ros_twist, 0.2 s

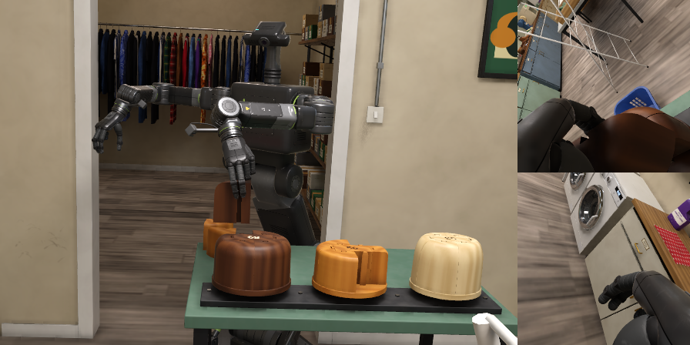R 421 -421 262, 0 0 -100, 100 0 0, 70, tips 15 4 124, 24 89 125, 6 89 125, -10 41 66, -22 39 59. L 615 368 276, -15 15 -98, -66 -75 -2, 46, tips 14 -15 124, 25 -74 125, 8 -78 125, -10 -43 56, -22 -42 51. Base. Camera 1750 1302 623, -78 -60 -20, -61 79 5

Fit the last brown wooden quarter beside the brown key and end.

right_twist: {linear: {x: 0.000, y: 0.000, z: 0.000}, angular: {x: 0.00, y: 0.00, z: 0.00}}
right_gripper: {position: 0.070}
right_thumb: {thumb_x: 0.000, thumb_y: 0.000, thumb_z: 0.000}
right_index: {index_x: 0.000, index_y: 0.000, index_z: 0.000}
right_middle: {middle_x: 0.000, middle_y: 0.000, middle_z: 0.000}
right_ring: {ring_x: 0.000, ring_y: 0.000, ring_z: 0.000}
right_little: {little_x: 0.000, little_y: 0.000, little_z: 0.000}
left_twist: {linear: {x: -0.007, y: 0.007, z: -0.021}, angular: {x: -0.03, y: -0.02, z: 0.09}}
left_gripper: {position: 0.032}
left_thumb: {thumb_x: 0.006, thumb_y: 0.000, thumb_z: 0.000}
left_index: {index_x: 0.000, index_y: 0.000, index_z: 0.000}
left_middle: {middle_x: 0.000, middle_y: 0.000, middle_z: 0.000}
left_ring: {ring_x: 0.000, ring_y: 0.000, ring_z: 0.000}
left_little: {little_x: 0.000, little_y: 0.000, little_z: 0.000}
cmd_vel: {linear: {x: 0.000, y: 0.000}, angular: {z: 0.00}}
